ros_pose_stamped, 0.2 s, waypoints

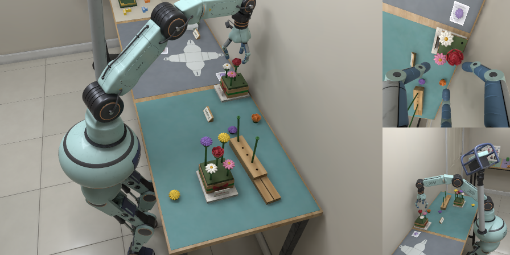R 506 355 1088, 0 0 -100, 100 6 0, 71, tips 0 -44 146, 38 22 146, -38 22 146. Base. Camera 316 -913 1944, -1 69 -72, 100 1 -1
pose: {position: {x: 0.5063, y: 0.3551, z: 1.0882}, orientation: {x: 0.687, y: 0.727, z: 0.000, w: 0.000}}
gripper: {position: 0.0714}
thumb: {thumb_x: 0.0000, thumb_y: -0.0436, thumb_z: 0.1462}
index: {index_x: 0.0377, index_y: 0.0217, index_z: 0.1463}
middle: {middle_x: -0.0380, middle_y: 0.0220, middle_z: 0.1459}
base: {forward: 0.0000, left: 0.0000, turn_left: 0.000}

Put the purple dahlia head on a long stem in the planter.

pose: {position: {x: 0.5029, y: 0.3101, z: 1.0722}, orientation: {x: 0.661, y: 0.750, z: 0.003, w: 0.003}}
gripper: {position: 0.0721}
thumb: {thumb_x: 0.0000, thumb_y: -0.0430, thumb_z: 0.1462}
index: {index_x: 0.0380, index_y: 0.0220, index_z: 0.1463}
middle: {middle_x: -0.0385, middle_y: 0.0222, middle_z: 0.1459}
base: {forward: -0.0002, left: 0.0001, turn_left: 0.000}
